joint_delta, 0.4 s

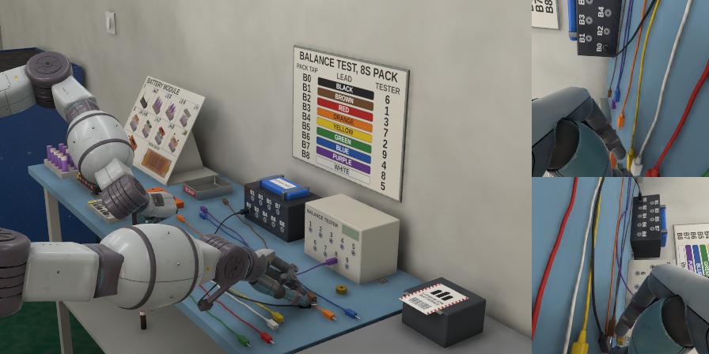R joints -25 95 46 98 93 -10 -64, 802 -610 33, 69 -38 -61, 54 84 8, 6, tips 21 39 153, 24 76 155, 9 54 93. L joints 141 -2 -118 98 61 -110 79, 716 -62 34, 6 79 -61, -100 1 -8, 5, tips 21 -40 153, 24 -76 154, 9 -55 93. Torso joints 275. Base. Camera -26 -1702 763, 53 78 -32, 83 -56 0

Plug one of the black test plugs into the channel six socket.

R489505492495508521491501t500500500i500500500m500500500 L481501500496483496503500t500500500i500500500m500500500 T498 B500500500
